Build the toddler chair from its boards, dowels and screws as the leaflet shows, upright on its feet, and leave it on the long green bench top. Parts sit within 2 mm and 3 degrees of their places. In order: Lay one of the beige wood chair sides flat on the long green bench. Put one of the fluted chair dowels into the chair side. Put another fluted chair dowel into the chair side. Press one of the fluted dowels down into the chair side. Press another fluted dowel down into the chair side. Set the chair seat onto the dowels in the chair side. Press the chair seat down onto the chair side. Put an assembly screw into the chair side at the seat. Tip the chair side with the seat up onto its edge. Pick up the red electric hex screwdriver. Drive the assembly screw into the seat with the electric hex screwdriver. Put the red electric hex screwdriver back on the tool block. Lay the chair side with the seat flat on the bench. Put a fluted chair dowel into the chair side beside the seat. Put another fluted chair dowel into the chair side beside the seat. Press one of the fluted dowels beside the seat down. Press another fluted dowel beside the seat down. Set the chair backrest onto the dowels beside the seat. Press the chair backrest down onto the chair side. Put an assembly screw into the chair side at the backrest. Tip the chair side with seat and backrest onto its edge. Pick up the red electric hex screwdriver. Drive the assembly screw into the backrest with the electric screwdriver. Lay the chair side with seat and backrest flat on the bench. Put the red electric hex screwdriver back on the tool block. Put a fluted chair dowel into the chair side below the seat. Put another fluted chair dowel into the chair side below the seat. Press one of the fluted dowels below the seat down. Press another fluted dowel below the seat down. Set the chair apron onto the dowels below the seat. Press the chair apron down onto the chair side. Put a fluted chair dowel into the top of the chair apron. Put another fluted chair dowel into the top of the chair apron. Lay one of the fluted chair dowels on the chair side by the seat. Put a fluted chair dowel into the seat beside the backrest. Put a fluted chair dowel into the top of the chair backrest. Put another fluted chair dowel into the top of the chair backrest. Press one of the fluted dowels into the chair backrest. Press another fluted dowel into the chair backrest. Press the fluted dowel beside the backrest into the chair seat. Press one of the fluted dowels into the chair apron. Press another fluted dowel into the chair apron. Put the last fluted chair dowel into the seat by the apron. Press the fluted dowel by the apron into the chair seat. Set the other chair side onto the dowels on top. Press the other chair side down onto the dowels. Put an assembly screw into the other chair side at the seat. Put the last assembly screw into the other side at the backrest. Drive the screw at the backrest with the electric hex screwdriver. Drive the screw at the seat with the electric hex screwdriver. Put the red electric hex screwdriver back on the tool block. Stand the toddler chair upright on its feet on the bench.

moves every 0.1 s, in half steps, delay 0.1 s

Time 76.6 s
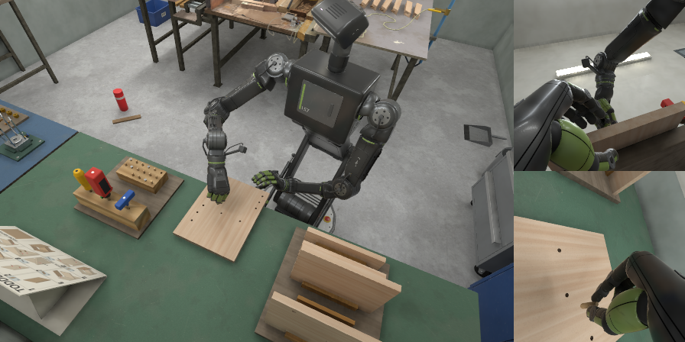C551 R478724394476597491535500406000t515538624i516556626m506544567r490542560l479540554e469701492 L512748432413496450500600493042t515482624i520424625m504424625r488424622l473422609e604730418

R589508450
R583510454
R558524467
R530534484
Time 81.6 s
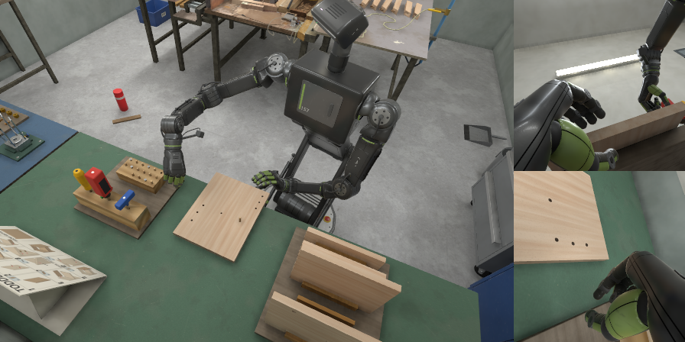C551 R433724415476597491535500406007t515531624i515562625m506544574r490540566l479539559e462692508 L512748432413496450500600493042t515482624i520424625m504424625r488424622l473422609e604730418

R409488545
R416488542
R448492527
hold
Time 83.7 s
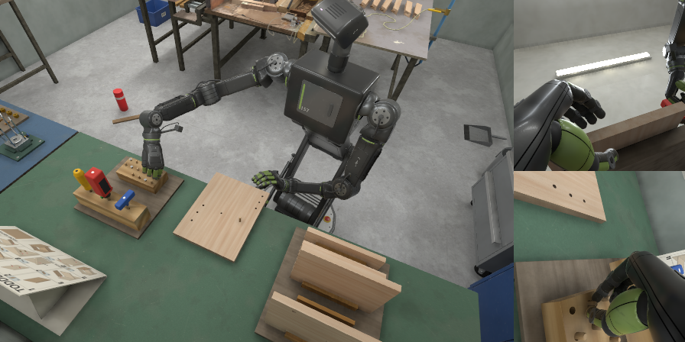C551 R413727425476597491535500406000t515536625i516557626m506544574r490540566l479539559e460689507 L512748432413496450500600493042t515482624i520424625m504424625r488424622l473422609e604730418

Rt501505498i501494497m501500499r500501499l500500499
Rm501500497r500500497l500500497
Rt501506498
R504498500m500500497r500500497l500500497
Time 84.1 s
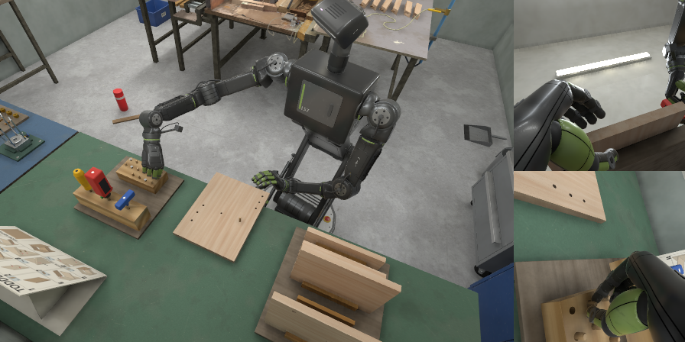C551 R413728425476597491535500406000t515537624i516556625m507544572r491540564l479539557e460689507 L512748432413496450500600493042t515482624i520424625m504424625r488424622l473422609e604730418

Rm500500497r500500497
Rm500500497l500501498
Rm500500497r499501498
hold
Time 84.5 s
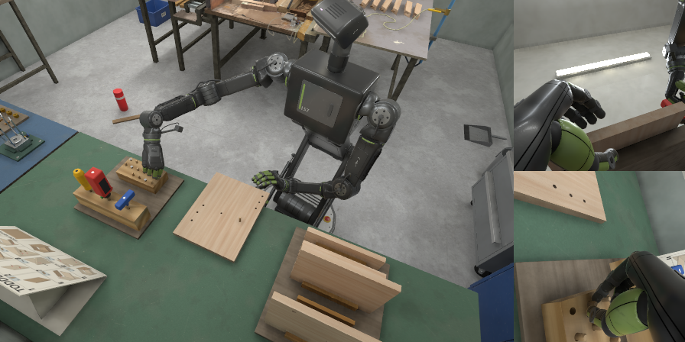C551 R413728425476597491535500406000t515537624i516556625m507544569r491540560l479540555e460689508 L512748432413496450500600493042t515482624i520424625m504424625r488424622l473422609e604730418

hold
hold
hold
hold
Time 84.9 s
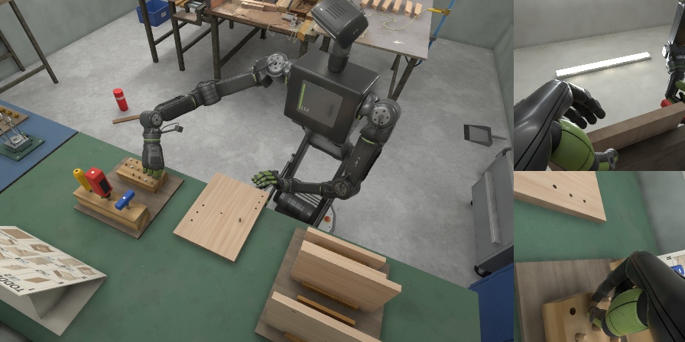C551 R413728425476597491535500406000t515537624i516556625m507544567r490541560l478540554e460689507 L512748432413496450500600493042t515482624i520424625m504424625r488424622l473422609e604730418

R502496501
R502490501
R502484501
hold
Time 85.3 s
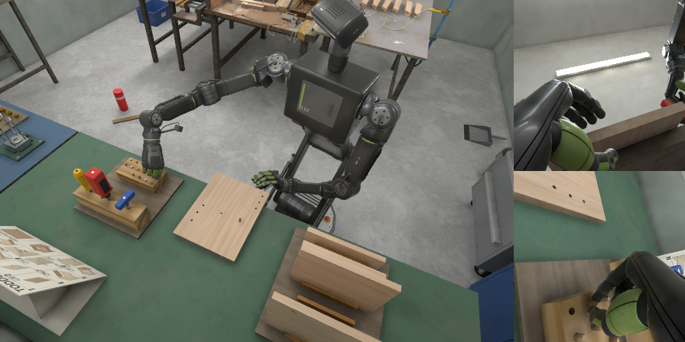C551 R413727425476597491535500406000t515537624i516556625m507544567r490541560l478540554e460689507 L512748432413496450500600493042t515482624i520424625m504424625r488424622l473422609e604730418

hold
hold
hold
hold
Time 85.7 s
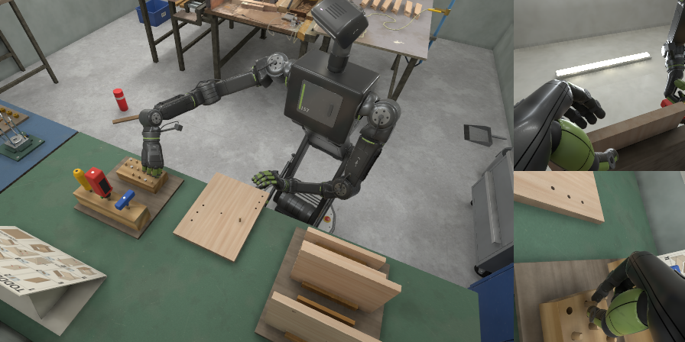C551 R413726425476597491535500406000t515537624i516556625m507544567r490541560l478540554e460689507 L512748432413496450500600493042t515482624i520424625m504424625r488424622l473422609e604730418

hold
hold
hold
hold
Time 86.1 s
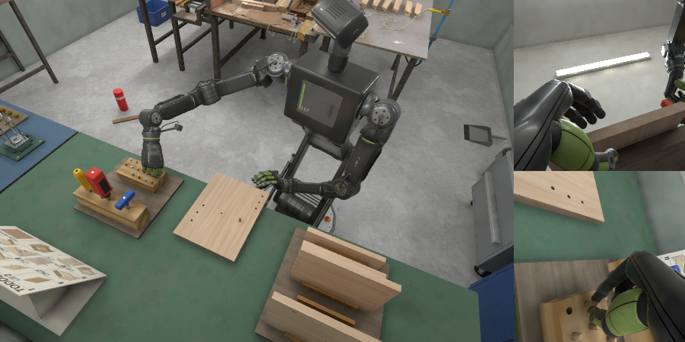C551 R413726425476597491535500406000t515537624i516556625m507544567r490541560l478540554e460689507 L512748432413496450500600493042t515482624i520424625m504424625r488424622l473422609e604730418

hold
R504476501t501507498i501493498m500500499r500501499l500501499
R507458499t501509497i501491497m500500498r500501498l500501498
R526458489i501490497m500500497r500501498
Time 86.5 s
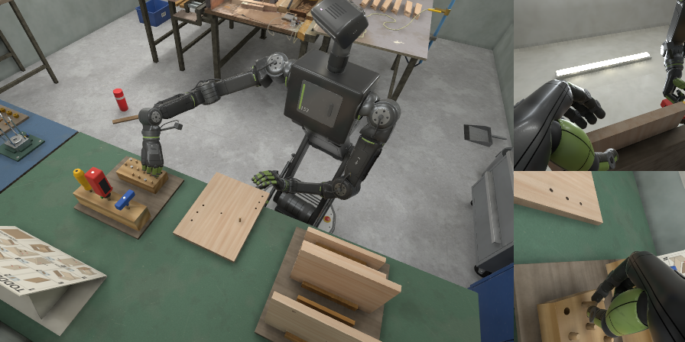C551 R413723425476597490535500406000t515537624i516556625m507544567r490541559l478541554e460688508 L512748432413496450500600493042t515482624i520424625m504424625r488424622l473422609e604730418

R550474477m500500497r500501498l500501498
R574492465r500501498
R588506458
R595512456
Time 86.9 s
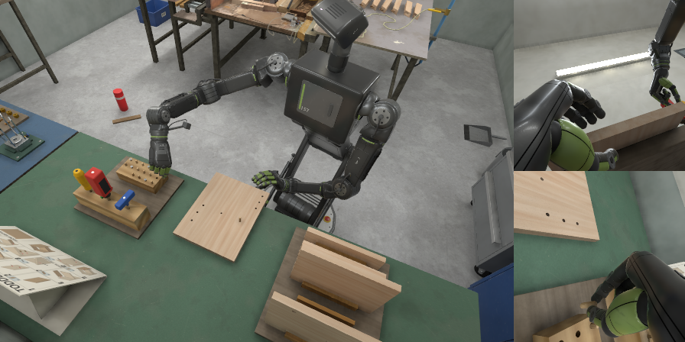C551 R425720419476597491535500406000t515537624i516555625m507544564r490542556l478542551e460688508 L512748432413496450500600493042t515482624i520424625m504424625r488424622l473422609e604730418

R595512456
R596512454
R594510454498498499500
R595512456
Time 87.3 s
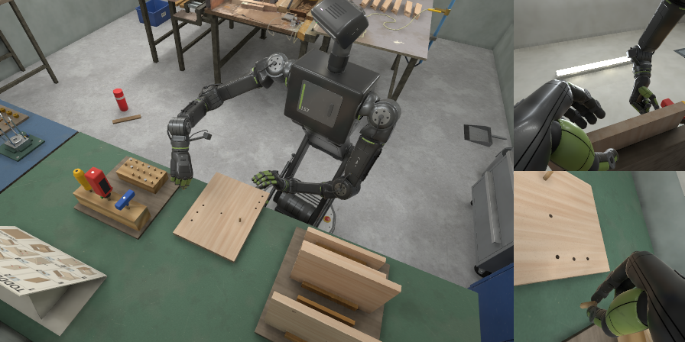C551 R445723409475597491535500406000t515537624i516555625m507544563r490542556l478542551e462694505 L512748432413496450500600493042t515482624i520424625m504424625r488424622l473422609e604730418

R590516459
R563530471
R534538486
R512526496
